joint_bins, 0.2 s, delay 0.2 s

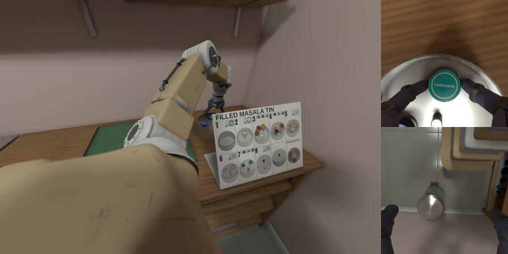R joints 116 34 -90 138 -84 23 105, 273 -212 125, 0 0 -100, 0 100 0, 126, tips 0 -74 146, 0 74 147. L joints -46 133 -11 64 -35 35 -86, 371 719 83, 6 27 -96, 97 -22 0, 46, tips 0 32 146, 0 -31 147. Torso joints 475. Base. Head 75 35. Camera 46 87 501, 21 78 -58, 96 -27 0

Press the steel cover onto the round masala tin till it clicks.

128 128 128 128 128 128 128 255 128 128 128 128 128 128 131 129 126 129 126 130 127 91 128 124 127 128 132 127 128 128 128 128 128 128
